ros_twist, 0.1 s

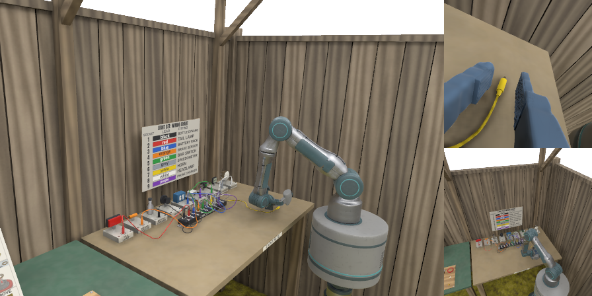R 393 -105 890, -14 -92 -36, -99 9 14, 34. Base. Camera -178 1619 1619, 47 -85 -23, -87 -49 5

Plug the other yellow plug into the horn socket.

twist: {linear: {x: 0.018, y: -0.049, z: -0.039}, angular: {x: -0.03, y: -0.03, z: -0.17}}
gripper: {position: 0.016}
cmd_vel: {linear: {x: 0.000, y: 0.000}, angular: {z: 0.00}}
